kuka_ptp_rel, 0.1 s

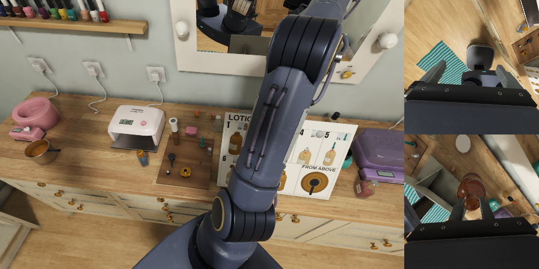R joints 37 17 -43 56 6 91 -75, 219 -671 362, -1 0 -100, 0 -100 0, 33. L joints -20 12 5 74 -20 103 22, 410 174 457, 0 0 -100, 0 -100 0, 110. Torso joints 583. Base. Head -42 53. Camera 27 -52 749, 45 -41 -80, -67 -74 0

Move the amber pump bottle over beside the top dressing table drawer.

R: PTP_REL {A1 -4.01, A2 -0.95, A3 0.79, A4 2.03, A5 -2.19, A6 -0.81, A7 4.10}
R: GRIP(20.5)
